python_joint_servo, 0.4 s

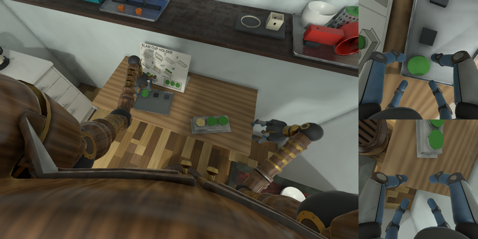R joints -4 -1 39 115 27 -108 2, 516 -401 1002, 29 31 -91, 87 -48 11, 84, tips 0 -52 179, 52 0 179, 0 52 178, -52 0 179. L joints 33 30 -24 65 11 -93 50, 710 466 904, 0 0 -100, -47 -89 0, 97, tips 0 58 178, 58 1 178, 0 -59 179, -59 0 179. Torso joints 599. Camera 96 15 1821, 42 11 -90, 24 -97 0
right.servo_j([-0.072, -0.017, 0.678, 2.005, 0.467, -1.888, 0.042])
right.gripper.move(0.084)
right.move_thumb(0.000, -0.052, 0.179)
right.move_index(0.052, 0.000, 0.179)
right.move_middle(0.000, 0.052, 0.178)
right.move_ring(-0.052, 0.000, 0.179)
left.servo_j([0.585, 0.526, -0.412, 1.134, 0.199, -1.622, 0.874])
left.gripper.move(0.097)
left.move_thumb(0.000, 0.058, 0.178)
left.move_index(0.058, 0.001, 0.178)
left.move_middle(0.000, -0.059, 0.179)
left.move_ring(-0.059, 0.000, 0.179)
torso.move(0.599)

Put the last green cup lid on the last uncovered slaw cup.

right.gripper.move(0.085)
right.move_index(0.051, 0.000, 0.179)
right.move_middle(0.000, 0.051, 0.178)
right.move_ring(-0.052, -0.001, 0.179)
left.servo_j([0.583, 0.523, -0.412, 1.138, 0.198, -1.621, 0.877])
left.move_middle(0.000, -0.058, 0.179)
